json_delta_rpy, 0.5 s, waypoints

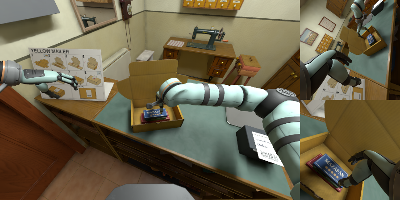R 481 -47 105, 0 0 -100, 99 13 0, 59, tips 12 3 105, 18 75 106, 3 75 105. L 428 303 248, 25 -5 -97, -54 82 -18, 52, tips 12 -7 105, 18 -71 105, 4 -72 105. Base. Head 0 40. Camera 141 1 513, 68 0 -73, 0 -100 0

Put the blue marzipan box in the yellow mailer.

{"right": {"position": {"x": -0.3, "y": 0.2, "z": 1.5}, "rotation": {"roll": 0.1, "pitch": 0.0, "yaw": 0.0}, "thumb": {"thumb_x": 0.0, "thumb_y": -0.2, "thumb_z": 0.0}, "index": {"index_x": -0.1, "index_y": -0.6, "index_z": 0.0}, "middle": {"middle_x": 0.0, "middle_y": 0.7, "middle_z": 0.0}}, "left": {"position": {"x": 2.0, "y": 0.5, "z": 23.0}, "rotation": {"roll": -0.1, "pitch": -0.1, "yaw": 0.1}, "grip": 0.66, "thumb": {"thumb_x": 0.1, "thumb_y": 0.2, "thumb_z": 0.0}, "index": {"index_x": -0.1, "index_y": -0.5, "index_z": 0.0}, "middle": {"middle_x": 0.0, "middle_y": -0.5, "middle_z": 0.0}}, "base": {"forward": -0.1, "left": 0.0, "turn_left": 0.0}, "head": {"pan": 0.1, "tilt": -0.1}}
